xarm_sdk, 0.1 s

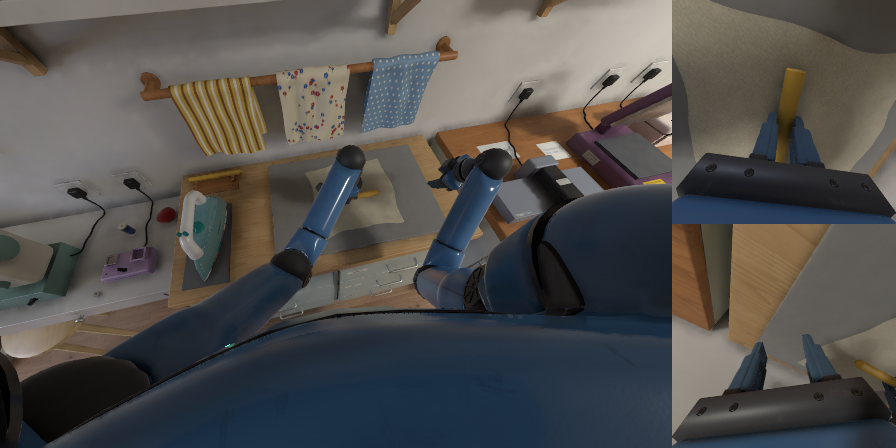R 498 -462 963, 55 0 -84, -54 77 -35, 50. L 538 -152 891, 16 0 -99, 99 0 16, 21. Base. Camera 94 -15 1548, 47 -11 -88, -23 -97 0
right.set_servo_cartesian([497.6, -461.6, 963.1, -157.1, 24.9, -134.8])
right.set_gripper_position(452)
left.set_servo_cartesian([538.2, -151.6, 890.6, 171.0, 0.0, 89.8])
left.set_gripper_position(187)
base.move(0.0, 0.0, 0.0)

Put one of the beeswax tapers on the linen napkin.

right.set_servo_cartesian([497.5, -461.4, 963.4, -157.1, 24.9, -134.8])
left.set_servo_cartesian([538.1, -152.7, 887.2, 171.0, -0.1, 89.8])
left.set_gripper_position(152)
